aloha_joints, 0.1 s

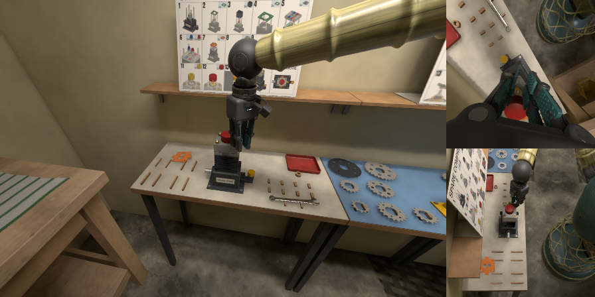R joints 146 29 56 114 -47 -73 32, 588 -44 223, 1 0 -100, -52 85 0, 20. Torso joints 443. Camera 139 1 509, 82 2 -57, 2 -100 0
[2.541, 0.512, 0.971, 1.994, -0.815, -1.279, 0.559, 0.17, 0.443]

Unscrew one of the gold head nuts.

[2.591, 0.473, 0.914, 1.997, -0.762, -1.227, 0.847, 0.24, 0.443]
